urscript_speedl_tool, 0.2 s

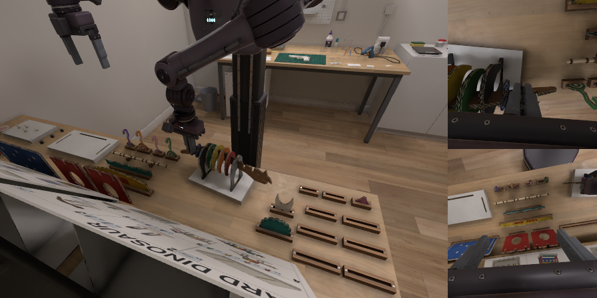R -397 162 620, 0 100 0, 90 0 -44, 110. L -138 456 560, 0 100 0, -87 0 50, 6. Base. Camera 586, -3 64 77, 100 5 0

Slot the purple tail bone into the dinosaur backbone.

speedl(in_tool([0.000, 0.000, 0.000, 0.00, 0.00, 0.00]), a=5) # right
rq_move(0) # right
speedl(in_tool([0.002, 0.002, 0.023, 0.00, 0.00, 0.00]), a=5) # left
rq_move(255) # left
set_base([0.000, 0.000, 0.00])
